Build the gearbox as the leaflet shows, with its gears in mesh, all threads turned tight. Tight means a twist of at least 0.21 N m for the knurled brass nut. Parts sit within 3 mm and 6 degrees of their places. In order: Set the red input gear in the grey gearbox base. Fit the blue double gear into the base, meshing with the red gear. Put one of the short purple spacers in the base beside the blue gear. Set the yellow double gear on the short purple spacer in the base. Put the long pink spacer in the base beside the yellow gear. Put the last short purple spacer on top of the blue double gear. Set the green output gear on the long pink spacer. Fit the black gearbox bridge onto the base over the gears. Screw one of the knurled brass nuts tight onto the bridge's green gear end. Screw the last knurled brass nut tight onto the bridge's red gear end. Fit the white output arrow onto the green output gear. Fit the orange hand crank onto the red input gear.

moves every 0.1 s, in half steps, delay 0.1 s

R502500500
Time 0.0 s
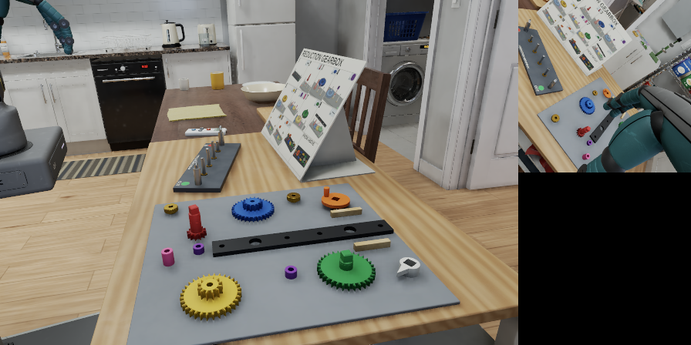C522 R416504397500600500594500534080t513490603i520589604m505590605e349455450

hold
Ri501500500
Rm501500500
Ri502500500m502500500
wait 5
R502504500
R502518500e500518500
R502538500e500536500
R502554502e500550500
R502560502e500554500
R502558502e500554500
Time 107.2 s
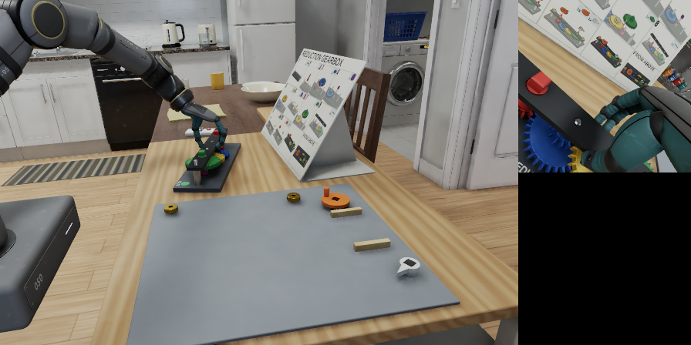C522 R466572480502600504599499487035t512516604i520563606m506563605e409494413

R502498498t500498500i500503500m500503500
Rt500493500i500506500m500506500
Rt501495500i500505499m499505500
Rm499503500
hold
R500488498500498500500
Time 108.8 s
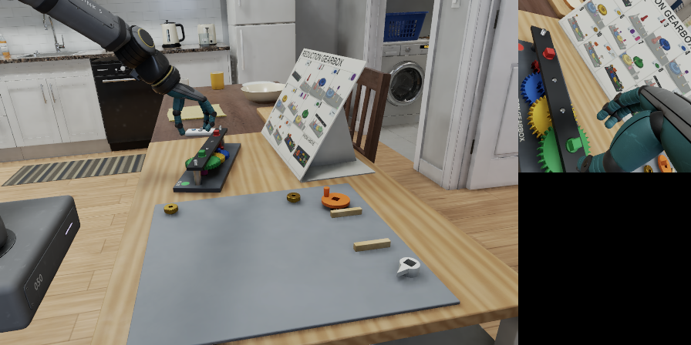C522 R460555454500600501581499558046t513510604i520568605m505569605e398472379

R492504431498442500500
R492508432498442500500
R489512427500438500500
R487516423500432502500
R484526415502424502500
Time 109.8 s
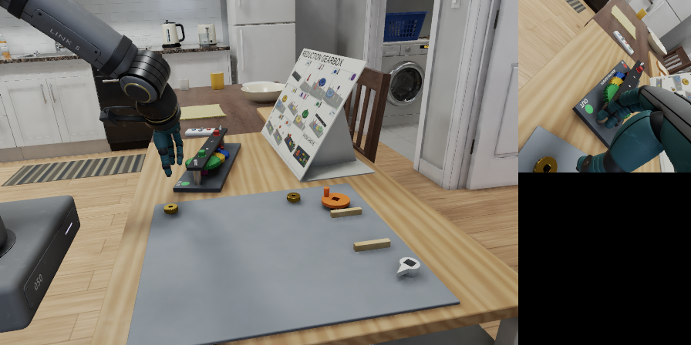C522 R454569419500600500490500600046t513510604i520568605m505569605e404472369

R495552476
R499530490
hold
hold
hold
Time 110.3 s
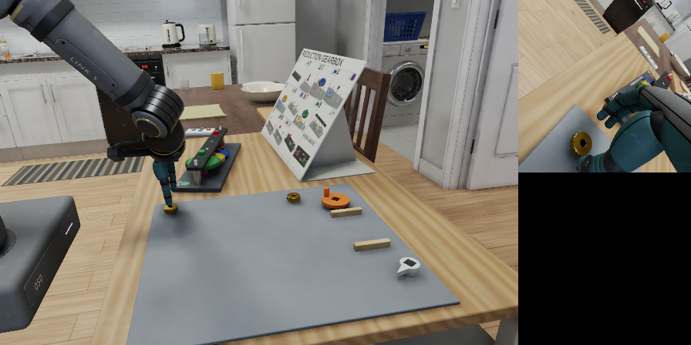C522 R453576416500600500482500598046t513510604i520568605m505569605e410475367

R500520500t500502500i500498500m500498500
R500538498t500505500i499498500
R500544498500498500500t500502500
R500534498t500505500i499497500m500498500
R500520500t500499500i500500501m500499500
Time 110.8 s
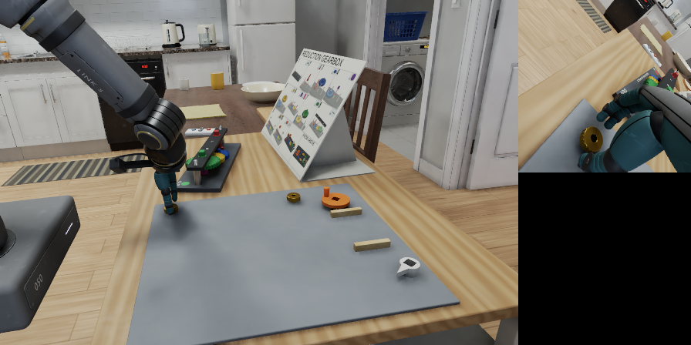C522 R453582416500600500481500598041t513513604i520566605m505567605e415477366

Ri501500500
hold
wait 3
Rt500505500i499495500m500495500
hold
Ri500495500m500495500
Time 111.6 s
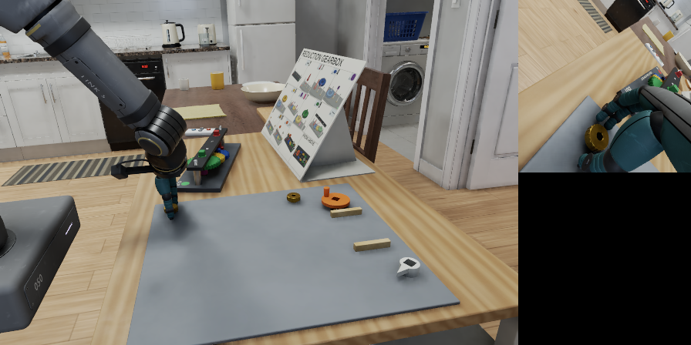C522 R453583416500600500481500598037t513514604i520564605m505564605e416477366

Rt500504500i500496500m500495500
Rt500504500i500496500m500495500
Rt500504500i500496500m500495500
Rt500504500i500496500m500495500
Rt500504500i500496500m500495500
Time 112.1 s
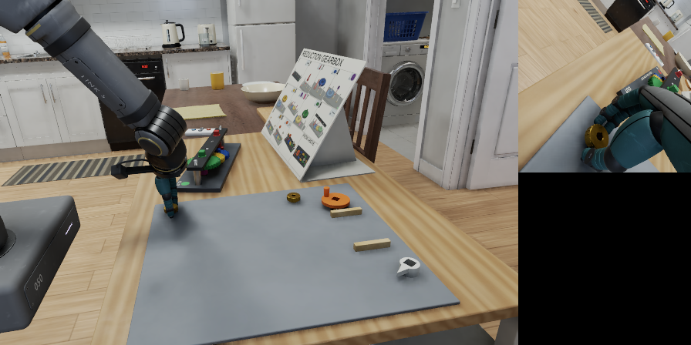C522 R453583416500600500481500598025t513520605i520558605m505557605e416477366

Rt500499500i500495500m501500500
Rt500507498i500498499m500497498
Rt501514496i499495498m500494497
Rt502518495i499495498m499493497
R500488500i499493499
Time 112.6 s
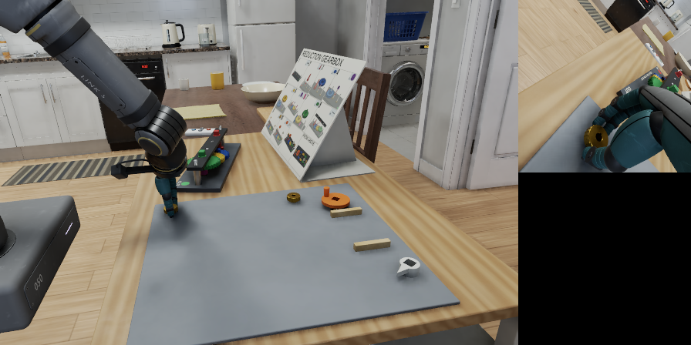C522 R453583416500600500481500598021t513521604i520556605m505555605e416478366

R500466500i499493498m500492497
R506442515500494500500t501515496i499492498
R515424542500484500500
R525422574500472500500t500512497i499494498m500494498
R532430595500464500500
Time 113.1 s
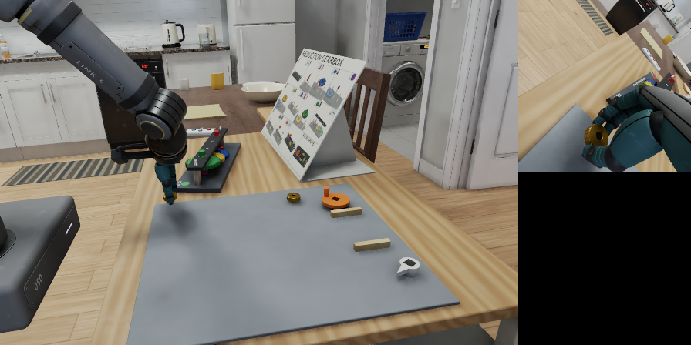C522 R454574420500600500476500597021t513522604i520556605m506555605e412475368

R535446605500460500500t500513497i499493498
R535462605500460500500t501515496m499493497
R529478591500464500500t501517495i498492498m499492497
R523492572500474500500t501518495i498491498m500491497
R516500546500482500500
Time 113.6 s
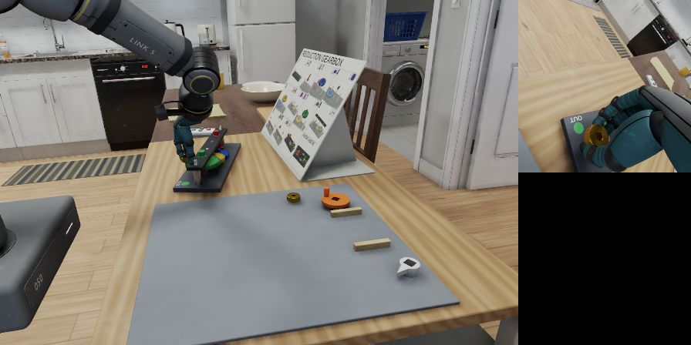C522 R461564441500600499450500587020t513522604i520556605m505555605e424483376

R509502523
hold
hold
hold
R500504498502500500500
R502506500
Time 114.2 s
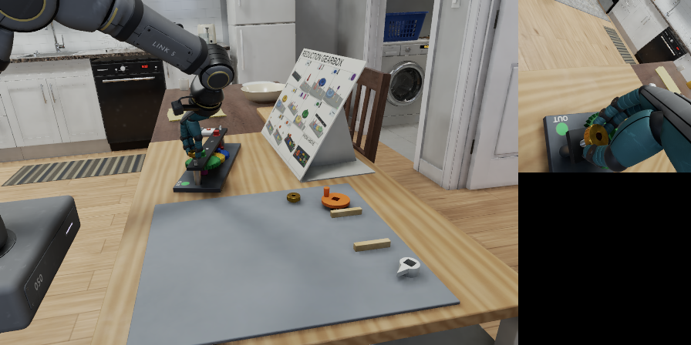C522 R462565445500600499445500584020t513522604i520556605m506555605e426485378

R502506500
R502504500
R500510498
R500516498
R500514498
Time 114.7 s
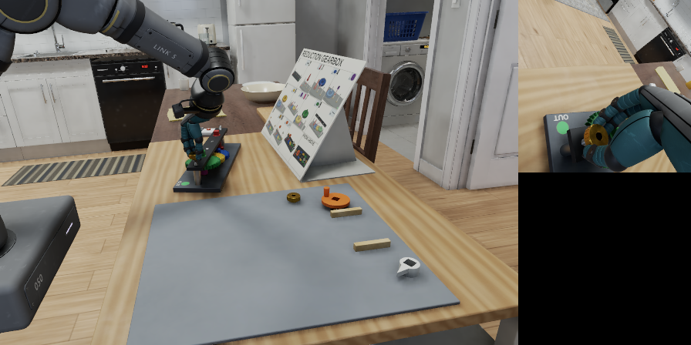C522 R463566445500600500445500583020t513522604i520556605m506555605e427486378

R500508498
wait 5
R500500500
hold
hold
R500500498500506500500
R500502498500516500500
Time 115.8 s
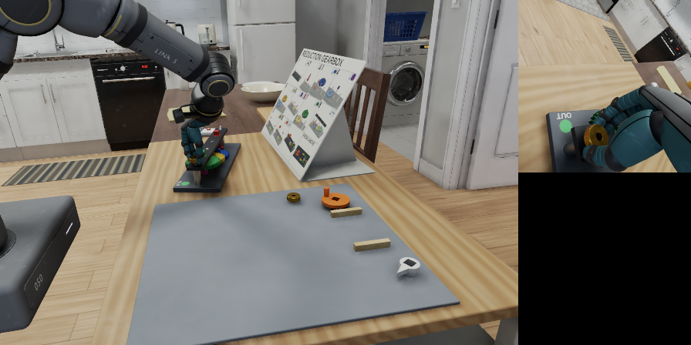C522 R462568445500600500446500584020t513522604i520556605m506555605e427486378

R500502498500534500500
R500500498500554500500
R500500500500586500500
R500500500500612500500
R500500498500628500500
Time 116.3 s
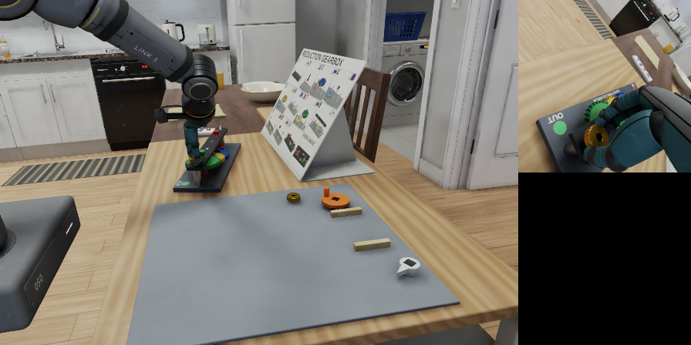C522 R462568445500600500489500599020t512521604i520555605m506554605e419480376

R500502498500630500500
R500502498500610498500t504519494m499492497
R500500498500584498500
R500500498502564498500
R498500500502556500500
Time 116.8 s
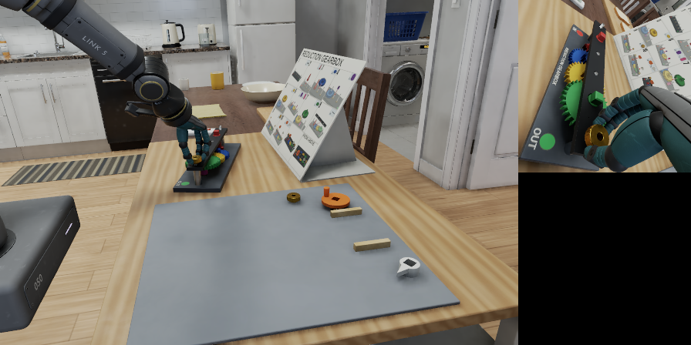C522 R462568445500600500560500580020t512522604i520556605m505555605e404473380

R498502500500554500500
R498502500500554500500e451502548
R500502500500556500500
R500500500500556500500
R500500500498558498500e450514554
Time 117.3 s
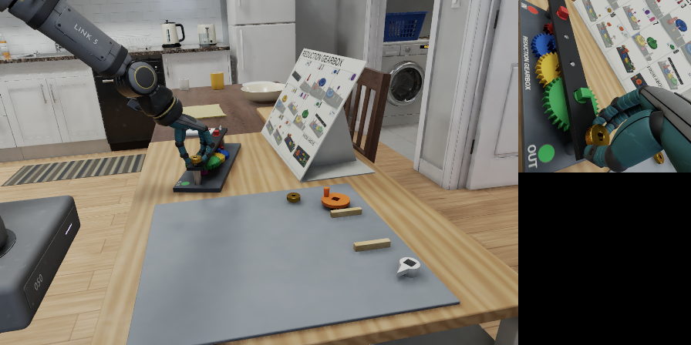C522 R462568445499600501587500550020t512523604i520556605m505555605e393474390

R500500500498564498500
R502500500498586498500
R502500500498610498500
R502498502498628498500
R500498502500636498500
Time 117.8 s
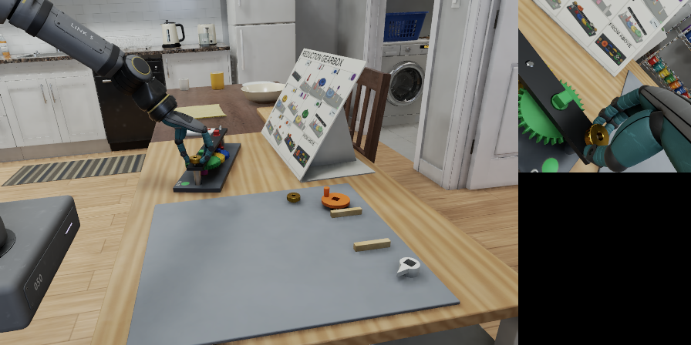C522 R462568445499600500599501486020t513522604i520556605m505555605e383481405

R500500500500638498500
R500500500500638500500
R500500500498636500500
R500500500498636502500
R500500500498636502500
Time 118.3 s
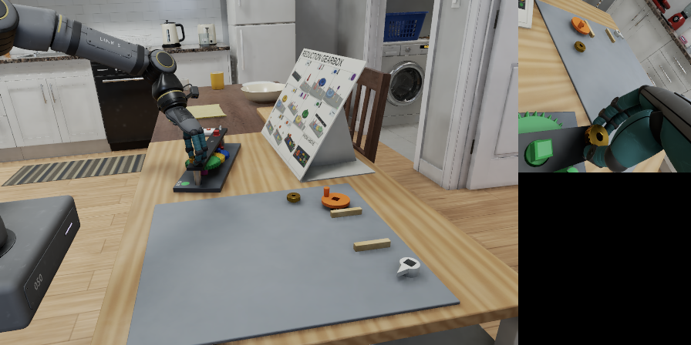C522 R462568445501600501541500409020t513522604i520556605m505555605e389498422

R500500500500626502500
R500500500500588502500
hold
hold
hold
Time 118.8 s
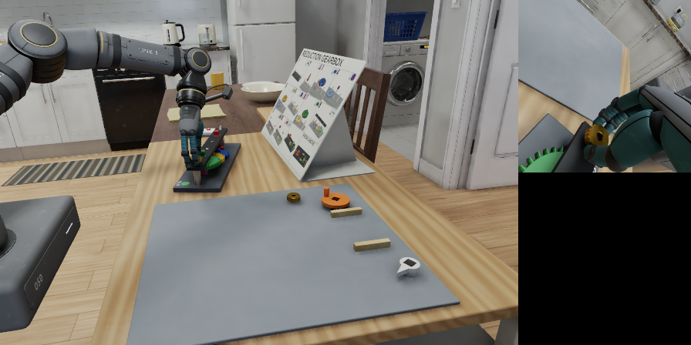C522 R462568445500600500484501401020t513522604i520556605m505555605e402508425

hold
Rt502512497i499493498m500494498
R500498500500496500500t501504499i500498499m500498499
R500494500500484500500t500499500i500501500m500501500
R500490500500468500500t500498500i500501500m500501500
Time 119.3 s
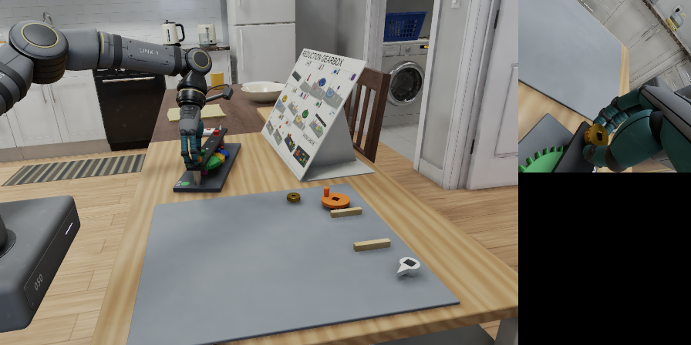C522 R462568445500600500489500401023t513521604i520558605m505557605e401507425

R502490498500442500500t499498500i500501500m500502500
R502492498500416500500t499497500i500502500m500502500e430456490
R502496498500390500500t500495500i500505500m500505500
R500498498500372498500t500496500m500506499
R500498498500362498500i500503500m500504500
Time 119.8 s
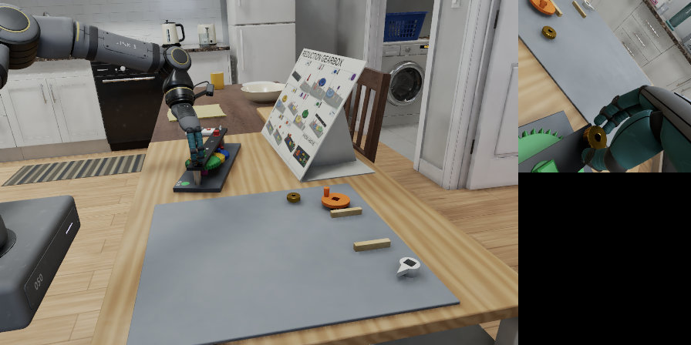C522 R463567445500600501547501412032t513517604i520562606m505562605e388497422

R498500498498358498500m500501500
R498500498498358498500
R498502498500358500500
R498502498500358500500
R498504498500364500500
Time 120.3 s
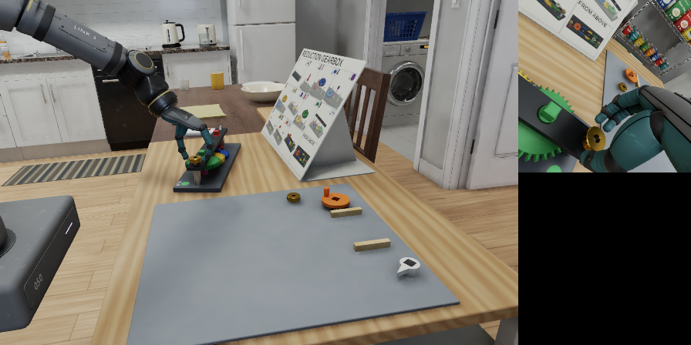C522 R462567445499600500600501496034t513516604i520563606m505563605e383479403

R500500500502386500500
R502496500502412500500
R504492500502432498500
R504494498502442498500e546490448
R504496498502444500500
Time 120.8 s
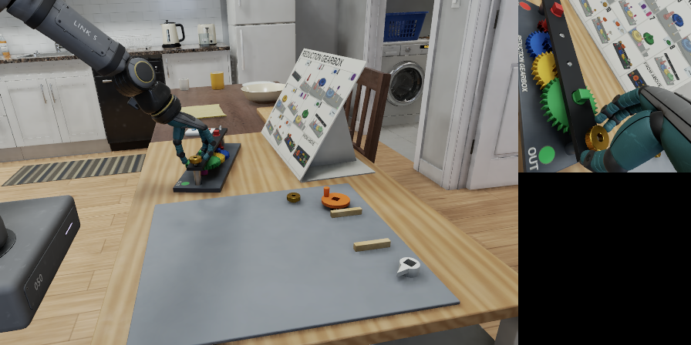C522 R462568445500600499580500559034t513516604i520563606m505563605e396473387

R502496498502440502500e547500456
R502496498502436500500
R502496500502432500500
R502496502502428500500
R502496502502410502500
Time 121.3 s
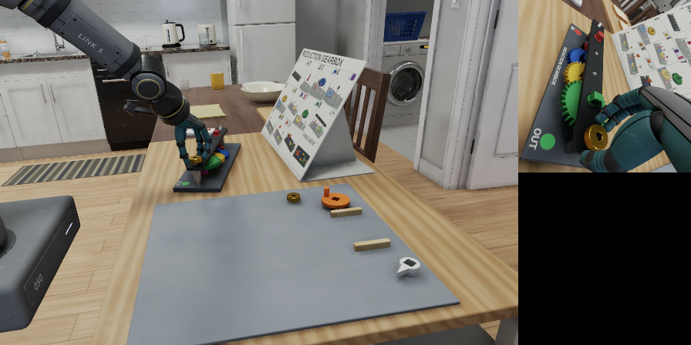C522 R462567445501600499545501589034t513516604i520563606m505563605e405474379

R502496502502386502500
R502498500502368502500
R502498498502360502500
R502500496500358502500
R502502496500358500500
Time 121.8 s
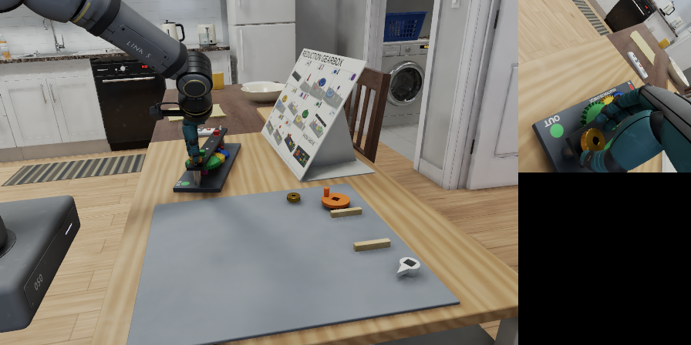C522 R462567446501600501457500590034t513516604i520563606m505563605e423483379

R502502496498358500500
R503502496498358500500
R502502496498360500500
R502502496496364500500
R500502496496402498500
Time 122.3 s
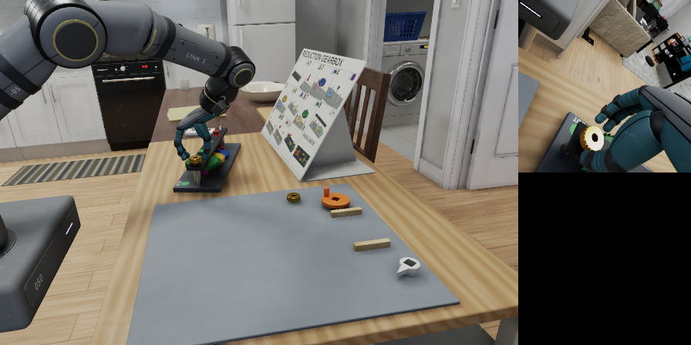C522 R462567446500600502400500509034t513516604i520563606m505563605e436501391

R500502498496446498500
hold
hold
hold
R502504498t500502500i500497500m500498500
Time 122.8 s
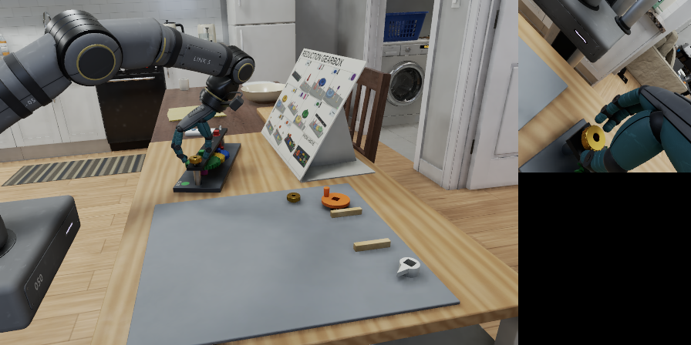C522 R462567445500600500401500485034t513516604i520563606m505563605e436505396

R502506498500502500500t500505500i500494500m500495500
Rm500495500
R500502498500504500500t500504500i500494500m500495500
Rt500503500i500494500m500495500
R500500498500504500500t500499500i500498500m500495500
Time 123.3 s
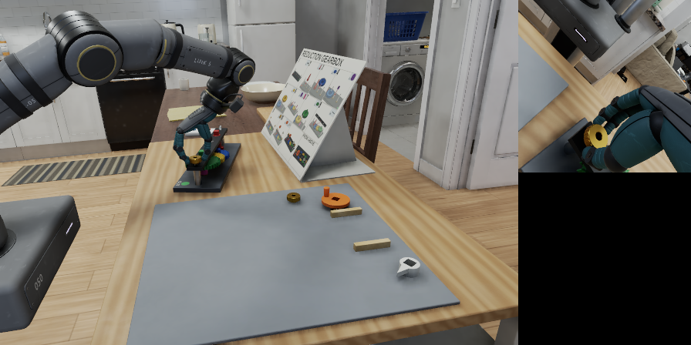C522 R462568445500600500401500487023t513520604i521556606m505556606e436505396

Rt500502499i499497499m500498499
R502500498500506500500t501510498i499494498m500496498
R502500498500522500500t501518495i498491497m500494496
R502498498500542500500t501513497i499493498m500495498
R502498498500576500500t501513497i499492498m500494498
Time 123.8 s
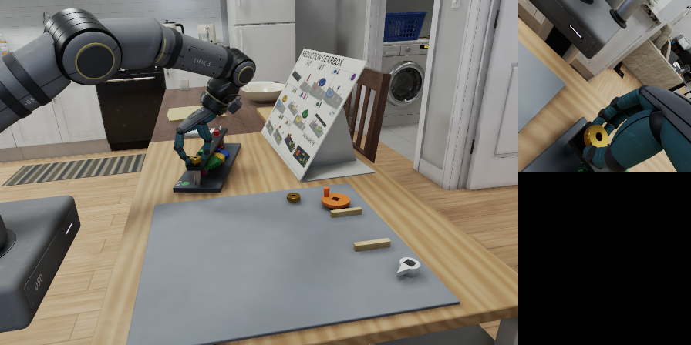C522 R462568445500600500400500498021t512522604i520555605m505555605e436504394

R500498500502606500500
R500498498502626500500
R500498498502634500500t503515496i498491498m500493498
R502498498500636502500t503517495i498491497m500493497e433416448
R502498498500636502500t503519494i498491497m500492497
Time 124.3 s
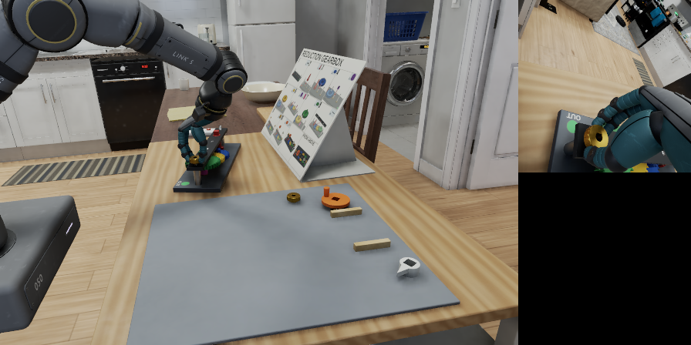C522 R462568445500600500434501575020t512521604i521554605m505555605e429488380

R502498498502636500500
R500498498502636500500t504519494
R500498498500636500500
R500500498500632500500
R500498498500610498500
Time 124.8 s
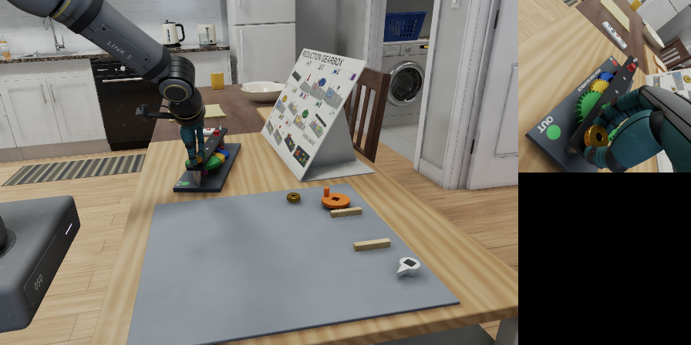C522 R462568445499600499528501596020t512522604i521555605m506555605e411475378

R500498498500584498500
R500498500502564498500
R500498500500556500500
R498498500500554500500
R498498500500556500500e447502549
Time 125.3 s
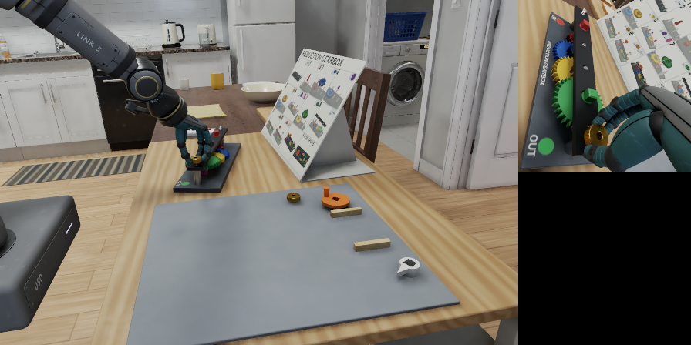C522 R462568445499600500573501568020t513523604i521555605m506555605e399473384

R500498500500556498500
R500498500498558498500t504517495i498489497e448510553
R500498502498558498500
R502498500498572498500
R502498502498596498500e441538582
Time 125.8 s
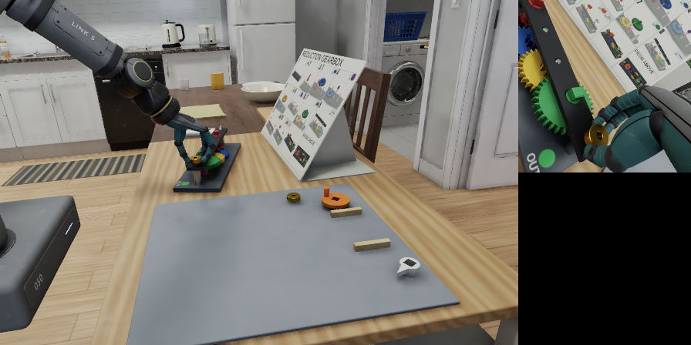C522 R462568445499600501595501530020t513523604i521556605m506556605e389475395

R502496502496618498500
R502496502496632497500
R500496502496636497500
R500498502498636498500
R500498502498636500500
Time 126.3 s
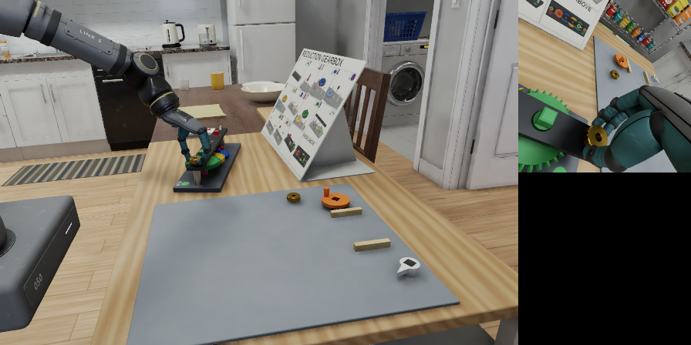C522 R463568445500600501575501433020t513522604i521554605m506554605e382489415

R500498502498636500500
R500498502498636500500
R500498500498634502500
R500498500498610502500
R500498500498568502500
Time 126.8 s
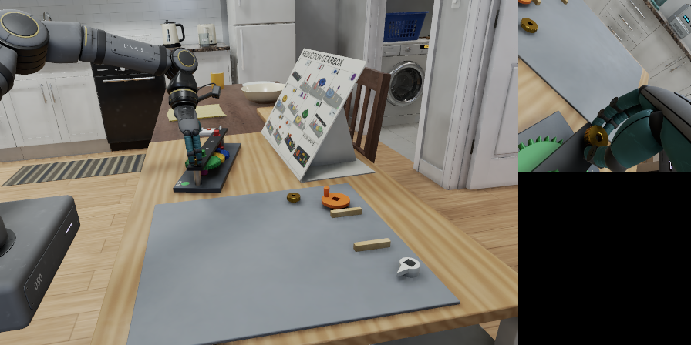C522 R462568445501600501497501400020t512522604i521554605m506555605e398506425

R500498500498530502500
hold
Rt506518494m499492497
hold
Rt504514496i498493498m499494498
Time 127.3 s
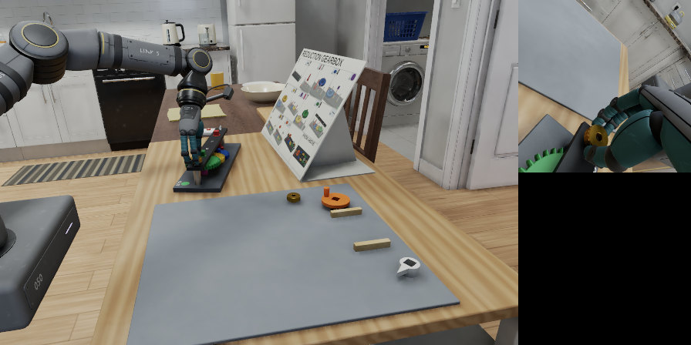C522 R462568445500600500483501401020t513522604i521555605m505555605e402508425

R502496500498496500500t501505499i499497499m500498499
R502496500500492500500t499499500i500500499m501501500
R502494500500482500500t499498500i500501500m501501500
R500492498500468500500t499498500i500501500m501502500
R500494500498440500500t500498500i500502500m500502500
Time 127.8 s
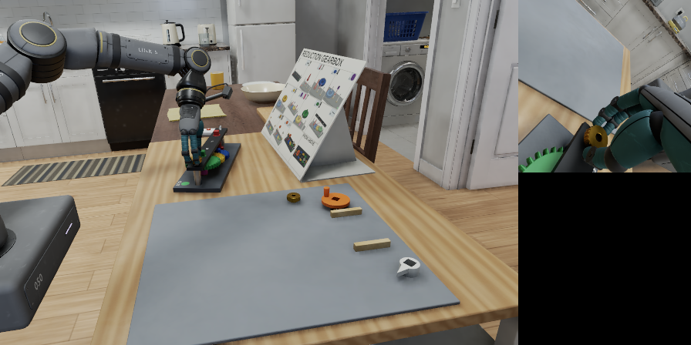C522 R463568445501600501492501400025t512520604i521557606m505558606e400506425

R500496500498414500500t500495500i500506500m500505500
R500498498498390500500
R500498498500372500500t500497500
R498498498500362500500
R498498498498358500500
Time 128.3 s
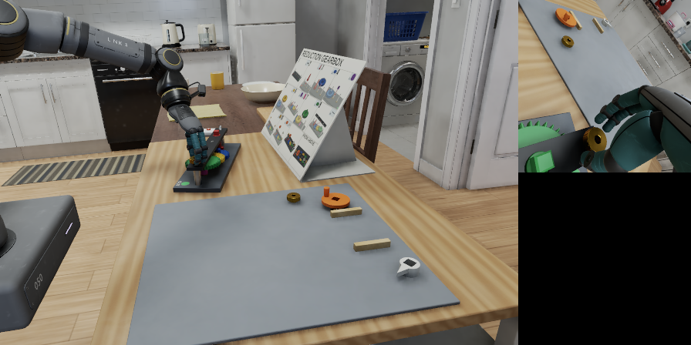C522 R463567445500600501564501423034t512516604i521563606m505562606e385493418

R498500498498358500500
R498500500498358498500
R498502500500358500500
R498502500500362500500
R500500498502386500500
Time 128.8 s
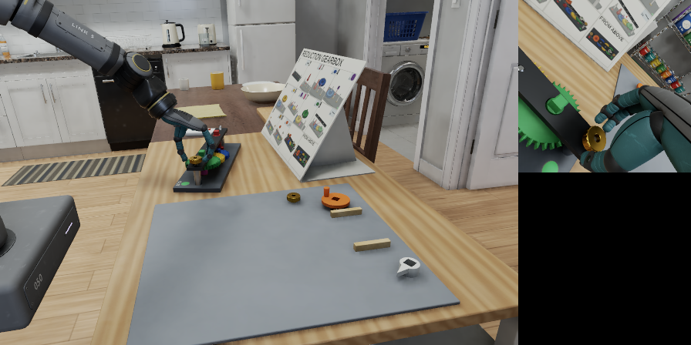C522 R462568445499600499599501516034t512515604i521563606m505563606e386477398

R502496498502412498500
R502494498502434500500e547484442
R502494500502442500500
R502496500502444500500
R504496498502440500500e549500454
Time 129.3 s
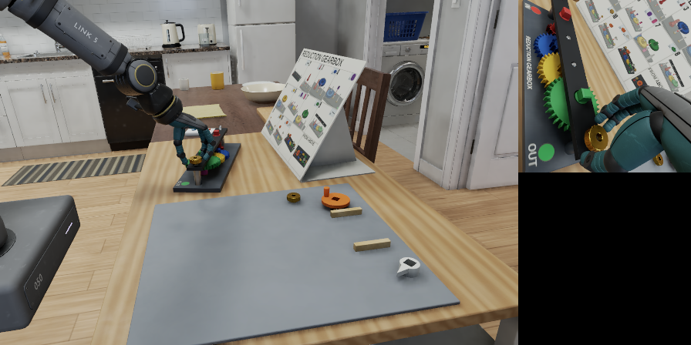C522 R462568445500600499576501565034t512515604i521563606m505563606e398473385

R502496498500436500500
R502496500502432500500
R502496502502430502500
R502496502502412502500
R502498502502388502500
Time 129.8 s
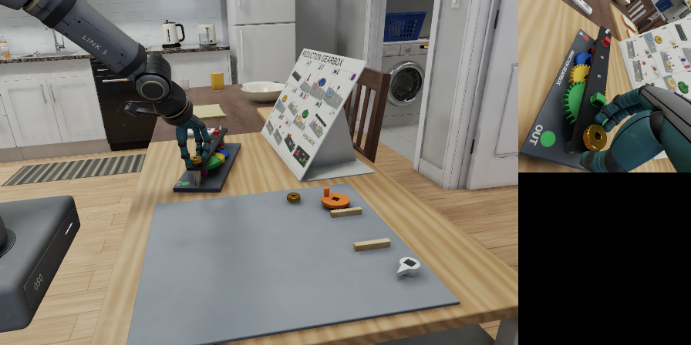C522 R462567445500600499535501594034t512515604i521563606m505563606e408474378

R502498502502370502500
R502498498502360502500
R502500496500358500500
R502502496500358500500
R502502496500358500500
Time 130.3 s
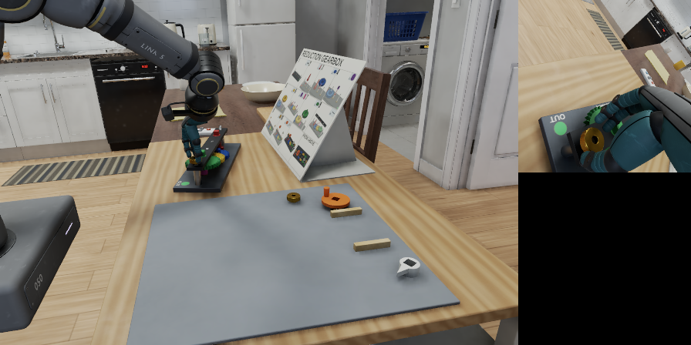C522 R462567446501600501441500580034t512515604i521563606m505563606e427486380

R502502496498358500500
R502502496498358500500
R502502496496362500500
R500502498496398500500
R500502498496442500500
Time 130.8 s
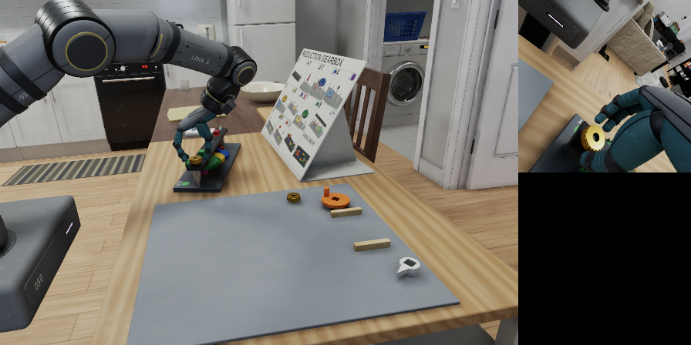C522 R463567445500600501400500495034t512515604i521563606m505563606e436504394

hold
hold
hold
hold
R500502498t501505501i499495500m500495500
R500504498500502498500i499494500m500494500
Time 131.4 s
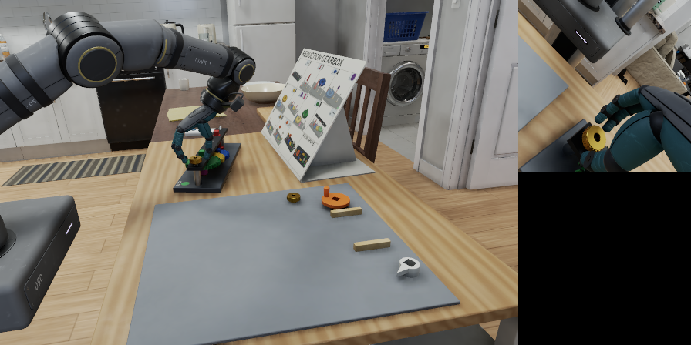C522 R462567445500600500401500485034t512515604i521563606m505563606e436506396

R500506498500504498500t501505500i500494500
R502502498t500506500i500494500m500494500
R502500498500504500500t500506500i500494500m500494500
Rt500501499i500498499m500499499
R502500498500504500500t501508498i499495499m500496498
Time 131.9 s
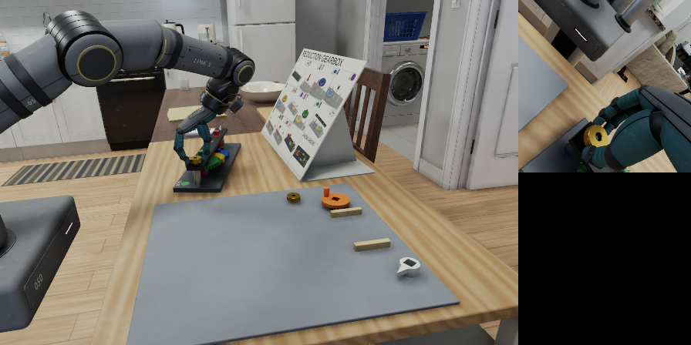C522 R462568445500600500401500487022t513521605i520556606m505556606e436505395

R502500498500506500500t502515495i499492497m500493496
R502500498500522500500t502520494i498489497m499490496
R500500498500542500500
R500498498502576500500i498489497
R500498498502606500500
